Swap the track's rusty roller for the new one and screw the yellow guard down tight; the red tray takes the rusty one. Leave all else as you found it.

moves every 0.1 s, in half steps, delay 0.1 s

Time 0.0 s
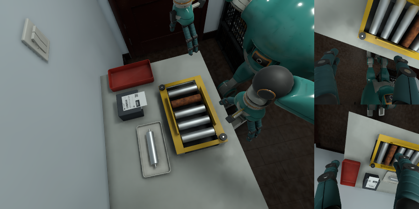C565 R508618378499600499551500414126t500425646i512574647m488574647e514581450 L551638298500600501449499586126t500575645i512426647m488426647e615593264

hold
R500494500 L500494500e499504497
R502480501e491500497 L500480500e491508495
R502464501499500502500e487494494 L500464500499500502500e489502494
R500452500e492480493 L499452502e490492499
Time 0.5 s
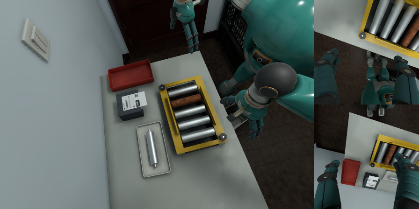C565 R509615378499600499551500414126t500425646i512574647m488574647e513580450 L551635298499600501449499586126t500575645i512426647m488426647e614594263

R502442501e496472492 L501442503e489484502
R502446501e500466494 L502446501e492476504
R502454501499500502500e503462499 L500454500e498470506
R502454501e506462500 L500454500499500502500e500466506
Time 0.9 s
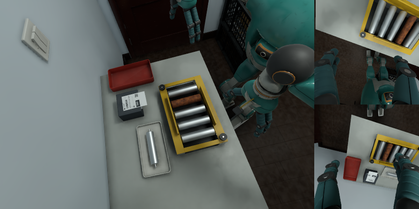C565 R509603379498600499551500414126t500425646i512574647m488574647e512574448 L551623299499600500449499586126t500575645i512426647m488426647e612590264

R500460500e507466498 L501460503e502470507
R500470500e505472498 L502470501e500478506
R500474500e504474499 L498472499501500498500e499478508
R496476499501500498500e504474499 L498478499e501478511
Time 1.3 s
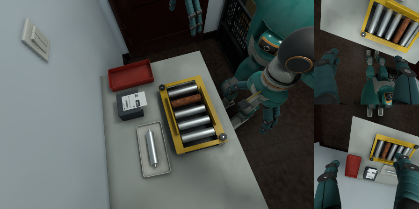C565 R509595379498600498551500414126t500425646i512574647m488574647e514567448 L551614299498600500449499586126t500575645i512426647m488426647e612584265

R494492498501500496500e503482497 L498492499501500498500e501490509
R497506497e499498497 L498506499e499502504
L498510499501500498500e496510499
hold
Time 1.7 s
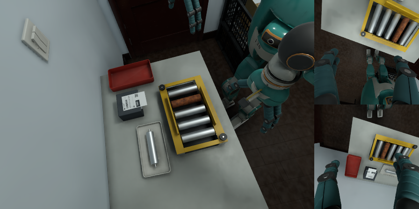C565 R508594378500600499550500414126t500425646i512574647m488574647e514563448 L551614299500600501449499586126t500575645i512426647m488426647e612581267

L500490500
hold
R500500500 B501501500
B503505500
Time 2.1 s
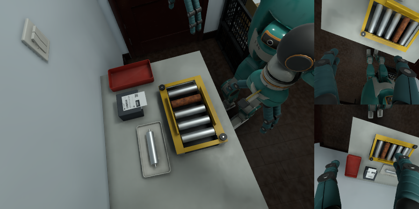C565 R509593378499600499550500414126t500425646i512574647m488574647e514564447 L551613299500600501449499586126t500575645i512426647m488426647e612582267

B506510501
B510516502
B513522502
L499500496 B516527502
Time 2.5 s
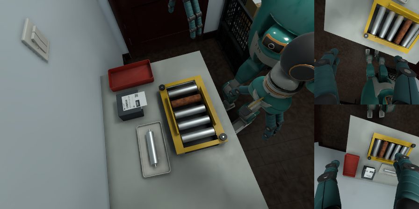C565 R508593372499600499551499414126t500425646i512574647m488574647e514564442 L551613292500600500449499586126t500575645i512426647m488426647e612582262

B518530502
B520532502
B521534502
B521535503
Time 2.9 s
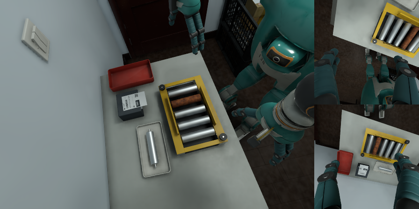C565 R508593355499600499551500414126t500425646i512574647m488574647e513564426 L551613276500600501449499586126t500575645i512426647m488426647e613582247

B521535503
B520534503
B519532502
B518528502
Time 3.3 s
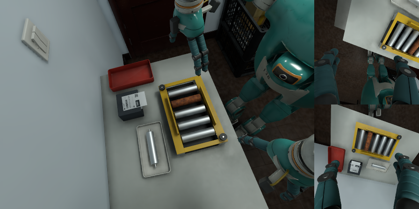C565 R508593336499600499552500415126t500425646i512574647m488574647e513564407 L552613257500600501448499585126t500575645i512426647m488426647e614582229

B515524502
B512520502
B509515501
B506509501
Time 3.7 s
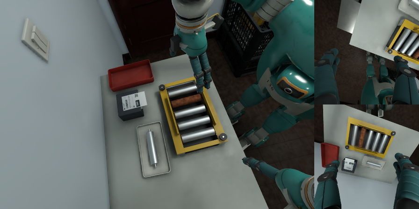C565 R508593323499600499553500415126t500425646i512574647m488574647e512564394 L553613244500600501447499585126t500575645i512426647m488426647e614582215

hold
hold
L501498504500500500500
hold
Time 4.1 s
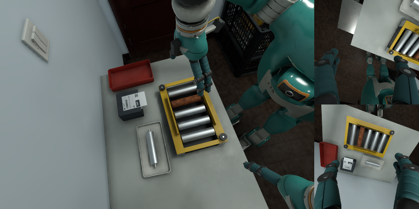C565 R508593322499600499553500415126t500425646i512574647m488574647e512564391 L553613243500600501447499585126t500575645i512426647m488426647e614582213

hold
hold
hold
hold
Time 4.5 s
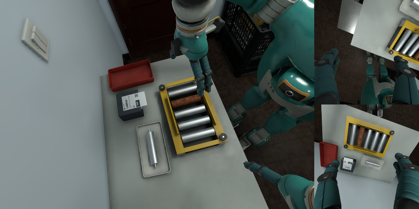C565 R508593322499600499553500415126t500425646i512574647m488574647e512564391 L553613243500600501447499585126t500575645i512426647m488426647e615582213

hold
L500500500500506500500
L499500502500518500500
L499502504500528500500e502492501
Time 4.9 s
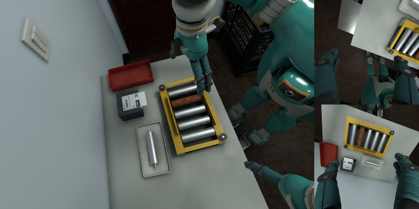C565 R508593322499600499553500415126t500425646i512574647m488574647e512564391 L553613243500600501450499587126t500575645i512426647m488426647e615582213

L499502504500538500500e504486501
L499500502498548499500e503482503
L499500504498554499500e503484503
L501502504500558500500e506484502
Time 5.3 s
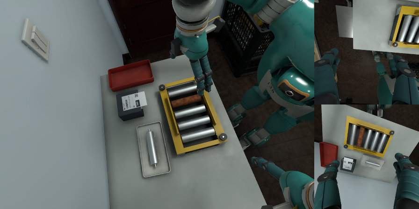C565 R508593322499600499553500415126t500425646i512574647m488574647e512564391 L552613244500600500480500598126t500575645i512426647m488426647e615579213

L501504504500560500500e506484502
L499502504500560500500e503484503
L499500502500556500500
L500502500500550500500e504490501
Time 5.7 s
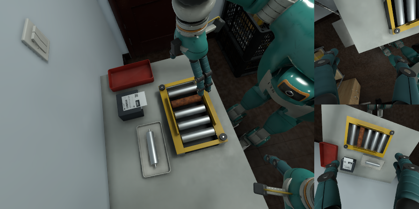C565 R508593322499600499553500415126t500425646i512574647m488574647e512564391 L552614245500600500525500597126t500575645i512426647m488426647e616576214

L499502502500544500500e506486502
L501500503500536500500
L501500503500524500500e502496501
L500502500500512500500
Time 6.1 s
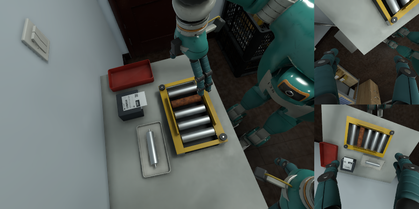C565 R508593322499600499553500415126t500425646i512574647m488574647e512564391 L553614245500600500553500585126t500575645i512426647m488426647e617574214

hold
hold
hold
R495512509501502498500t500501500i500499500m500499500e502500513 L497506514500508500500t500498500i500502500m500502500
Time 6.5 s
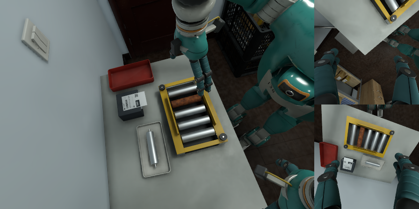C565 R508593322499600499553500415126t500425646i512574647m488574647e512564391 L552615245500600500555500583126t500575645i512426647m488426647e617574214

R485530518501504498500t500510500i500490500m500490500e505496527 L496518530501518498500t500490500i500510500m500510500e485504506
R473552535501508498500t500512500i500488500m500488500e507498547 L492532554501538498500t500488500i500512500m500512500e473508510
R467566548500514500500t500511500i500489500m500489500e505510559 L490540573500558500500t500489500i500511500m500511500
R462584557500520500500t500508499i500490499m500490499e500530561 L489552581500572500500t500492500i500511500m500511500
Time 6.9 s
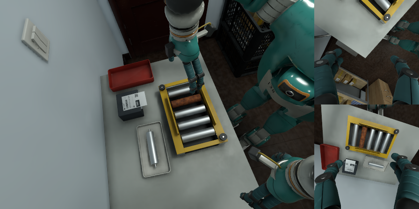C565 R504602327500600500549500413111t500435646i512564647m488564647e513563397 L551619254500600500572500569112t500565646i512436647m488436647e613575215

R457588557500522500500t500507500i500489500m500489500 L487550580500580500500t500493500i500511500m500511500
R457592557500524500500t500506500i500489500m500489500 L490548577500584500500t500494500i500511500m500511500
R459594558500526500500t500506500i500488500m500488500 L492550573500586500500t500494500i500511500m500511500
R460594556500526500500t500507500i500489500m500489500 L490552573503586499500t500494500i500511500m500511500
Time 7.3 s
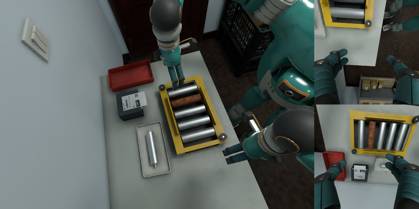C565 R495622340500600500532500405092t500443646i512552647m488552647e514571410 L549631271500600499599500515091t500557646i512449647m488449647e602581220

R462594555500524500500t500507500i500489500m500489500 L490558573501584498500t500493500i500511500m500511500e450532534
R464592549500520500500t500508500i500488500m500488500 L489562568500576500500t500492500i500511500m500511500e454532535
R469586542499516502500t500509500i500488500m500488500 L491562563500566500500t500491500i500512500m500512500e459536533
R479568531501512503500t500509500i500489500m500489500 L495554545502546501500t500491500i500512500m500512500e473532524
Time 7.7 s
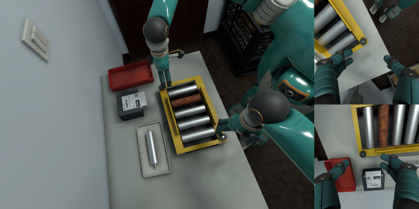C565 R487642351501600500516500401070t500451646i512538647m488538647e515578419 L547643286500600499590499456071t500549646i512461647m488461647e591589227

R487546519t500509500i500495500m500495500 L498540525502526501500t500491500i500505500m500505500
R494526506500502500500t500509500i500496500m500496500 L499524510t500491500i500505500m500505500
R499516502t500512500 L499516502500502500500t500489500
R500506500t500503499i500495499m500495499 Lt500497499i500505499m500505499
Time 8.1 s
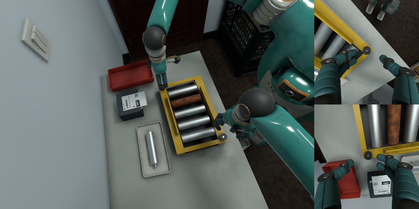C565 R484651354500600500512500401052t500462646i512531647m488531647e515581421 L546651292500600500581500441052t500538646i512469647m488469647e587594231

R500504500t500513497i500488497m500488497 L500502500t500487497i500512497m500512497
Rt500503499i500498499m500498499 L500502500t500497499i500502499m500502499
Rt500512498i500494499m500494499 Lt500489498i500506499m500506499
Rt500498501i500506501m500506501 Lt500501501i500494501m500494501
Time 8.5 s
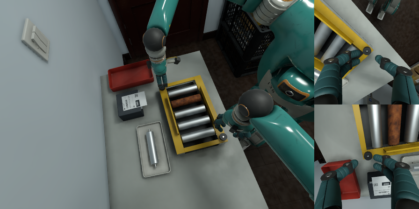C565 R484652354500600500512500401035t500471644i512524645m488524645e515582421 L546652292500600500581500441035t500529644i512476645m488476645e587595231

Rt500498501i500505501m500505501 Li500495501m500495501
R500502500 L500502500
R498514499 L499514497
R497528497 L497528497
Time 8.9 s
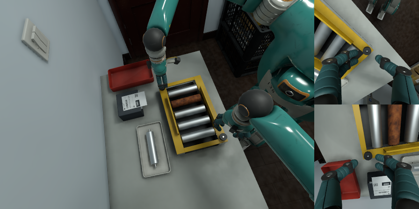C565 R484653354500600500512500401041t500470645i512528646m488528646e515582421 L546653291500600500581500441040t500529645i512472646m488472646e587595231

R492542493 L496542494
R490550492t500504500i500496500m500496500 L494552492t500496500i500504500m500504500
R493546496 L496548494
R499534497t500504500i500496500m500496500 L499538497t500495500i500504500m500504500
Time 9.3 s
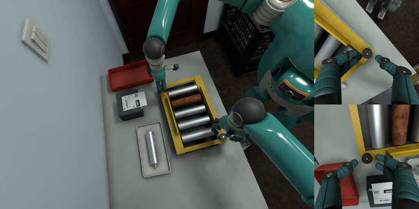C565 R483662353500600500512500401039t500472645i512527646m488527646e513585419 L545662290500600499581499441038t500528645i512473646m488473646e587600230

R500524500t500504500i500496500m500496500 L500526500t500496500i500504500m500504500
R502516501t500504500i500496500m500496500 L500518500t500496500i500504500m500504500
R500508500t500504500i500496500m500496500 Lt500501500i500504500m500504500
R500504500t500504500i500496500m500496500 Lt500501500i500504500m500504500
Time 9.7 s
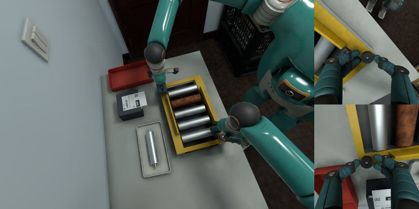C565 R483667353500600500512500401029t500477645i512523646m488523646e512587418 L545667290500600499581499441030t500524645i512478646m488478646e587604231

Rt500499500i500496500m500496500 Li500504500m500504500
Ri500496500m500496500 Li500504500m500504500
Ri500496500m500496500 Li500504500m500504500
Ri500496500m500496500 Li500504500m500504500
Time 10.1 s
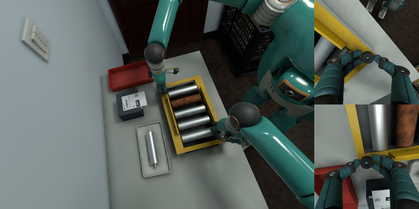C565 R482667353500600500512500401025t500476645i512518646m488519646e512587418 L545667290500600499581500441027t500526645i512482646m488482646e587604231

Ri500496500 L500500500500498500500i500504500m500504500
R499502502500468500500i500496500m500501500 L500500500500466500500i500504500m500504500
R499502504500422500500t500508498i500495498m500495498 L500500500500422500500t500499500i500501500m500501500
R501502504500398500500t500520492i500486494m500486495 L503500499500398500500t500486495i500509496m500510496
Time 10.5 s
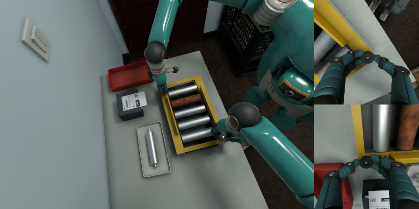C565 R482667353500600500529500404024t500476645i512517647m488517646e512588418 L545667290500600500590500457024t500526645i512486647m488484647e587604231

R501502504500390500500t500530485i500477489m500478490 L503500497500392500500t500474489i500517492m500519491
R501500504500388500500t500529485i500474488m500478490 L503500497500390500500t500469485i500522489m500526487
R501500504500390500500i500474488e501498503 L503500499500390500500t500472487
R501500504500390500500t500528487 L504498499500390500500t500472487i500523489m500526488
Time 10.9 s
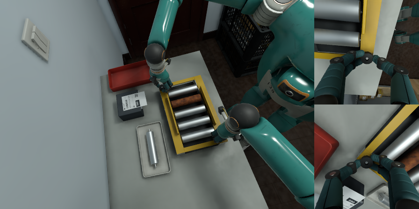C565 R482667353500600499590500456018t500480644i512517646m488514645e512589418 L545668290500600500593500536018t500521644i512487645m488485646e588606230

R500500506500388500500 L504498499500390500500
R500500506500388500500 L504498499500390500500t500473487
R500500506500390500500e501494498 L506498500500390500500
R498500506500390500500 L506498500500390500500
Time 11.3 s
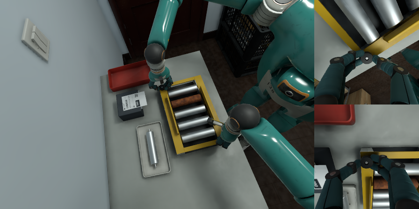C565 R483667353501600500593500537018t500480644i512517646m488514645e512589419 L545668289500600500536500593017t500520644i512487645m488485646e588608230

R498500506499390502500 L506498502500390500500
R498500506499388502500 L506498502500390500500
R499500504500388500500 L505498504500390500500
R497500503500390500500 L505498504502392501500
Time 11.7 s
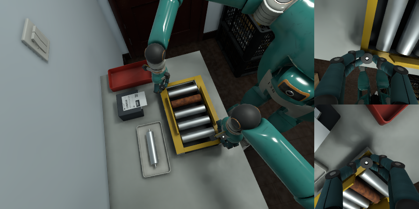C565 R483667353500600500536500593018t500480644i512516646m488514645e513589419 L545668289500600500455500589017t500521644i512487645m488485646e589609230

R497500503498390499500 L503498503502392501500
R497500503498388499500e501498503 L502498505502390501500e498504499
R497500501498390499500 L502498505500390500500
R497500501498390499500 L501498504500390500500
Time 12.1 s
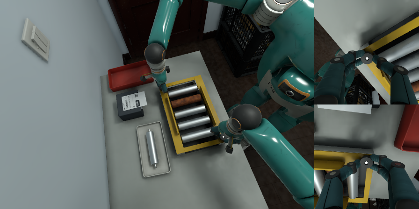C565 R483667353500600500455500589018t500480644i512516646m488514645e512590419 L545668289499600500404499527017t500521644i512488645m488485646e589611230

R497500501498388499500 L501498504502390501500
R500500500498390499500 L501498504502390501500
R500500500498390499500m500480491e500498500 L499498504502390501500
R500500500498390499500t500522491i500479492m500485494 L499498502500390500500
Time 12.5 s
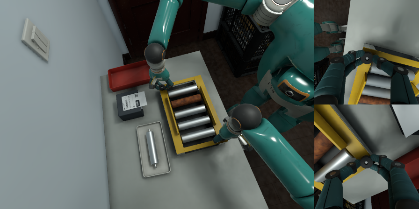C565 R482667354500600500404500527018t500480644i512516646m488514645e512591419 L546668289500600500415500447017t500521644i512488645m488485646e589614230

R500500500498390499500t500517493i500483493m500488495 L499498502499390502500t500475488i500520490m500523489
R500500500498390499500t500508497i500492497m500494498 L497498501499390502500t500488496i500509496m500511496
R502500501500392500500t500500499i500499500m500500499e500500500 L498498499500392500500t500501500i500499500m500500501
R502500501500422500500t500498500i500501500m500501500 L498498499500424500500t500502500i500498500m500498500
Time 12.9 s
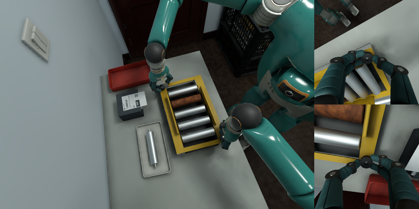C565 R482667353500600499415499448020t500479644i512517646m488515645e513591420 L546667290500600500481500402018t500521644i512487646m488484646e589617231

R502500501501466498500t500497500i500502500m500502500 L500498500500468500500t500503500i500498500m500498500
Rt500496500i500503499m500503500 L500500500500492500500t500503500i500497500m500497499
Rt500495500i500507499m500508500 L500500500500500500500t500507500i500489500m500491499
R500500500500534500500t500497501i500508500m500510501 L500500500500534500500i500487500m500490499
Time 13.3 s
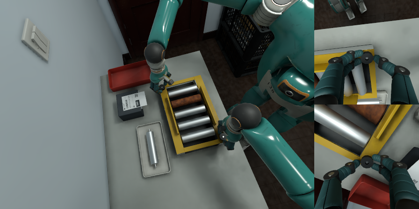C565 R482667354500600500431500428027t500476644i512521646m488518645e513591419 L546667290500600500506500400025t500525644i512484646m488481647e589618231

R500500500502578501500i500506500 L500500500500578500500t500502501m500493500
R500500500502602501500t500499501i500502501m500504501e501492498 L500500500500602500500t500499501i500496501
R500500500502610501500 L500500500500610500500
R498500499499610502500 L501500498500610500500
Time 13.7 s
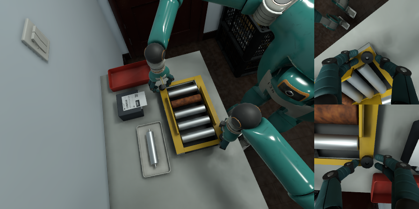C565 R482666354500600500402500478037t500473645i512527646m488527646e512590419 L546667290500600500449500414038t500528645i512473646m488473646e589616231

R500504500500610500500 L500502500500610500500m500501500
R500498500502610501500 L500500500500610500500
R500498500502610501500 L500500500500610500500
R500500500500610500500e501490498 L500500500500610500500
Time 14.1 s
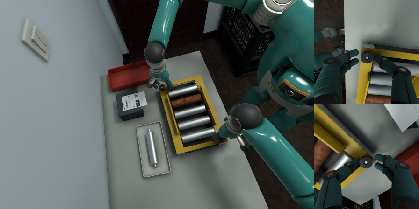C565 R482667354500600500418500558037t500473645i512527647m488527647e513590419 L546667289500600500402500479037t500528645i512473647m488473646e589613230

R500500500500610500500 L500500500500610500500
R500498500502610501500 L500500500500610500500
R500502500502610501500 L500500500500610500500
R500500500502610501500 L500498500500610500500
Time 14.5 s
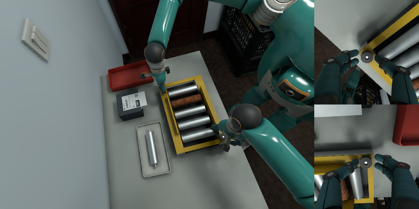C565 R482667354500600500488500599037t500473645i512527647m488527647e513589419 L546667290500600501419499558037t500528645i512473647m488474646e589610230

R500500500502610501500 L500500500498610499500
R500500500500608500500 L500500500500610500500
R500500500500608500500e500496500 L500500500501610498500
R500500500502610501500 L500500500500608500500
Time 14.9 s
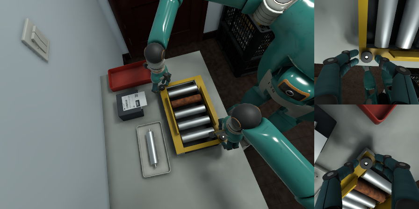C565 R482667354500600500565500576037t500473645i512527647m488527647e513590419 L546667289500600501489500599037t500528645i512473647m488474646e589608230

R500500500502610501500 L500500500500608500500
R500500500502610501500e501492498 L500498500500610500500
R500500500502610501500 L500500500500610500500
R500500500500610500500 L500500500500610500500
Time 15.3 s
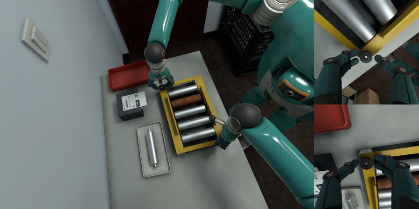C565 R482667354500600500600500504037t500473645i512526647m488527647e513588419 L546667290500600500565500576037t500528645i512473647m488474646e588607230

R500502500500610500500t500501500i500498500m500498500 L500502500501610498500t500498500i500502500m500501500
R500500500502610501500t500505500i500494500m500495500 L500500500500610500500t500495500i500505500m500504500
R500500500502610501500 L500500500500610500500i500505500
R500500500502610501500t500505500i500494500m500495500e501490498 L501500498498610499500t500495500i500505500m500504500
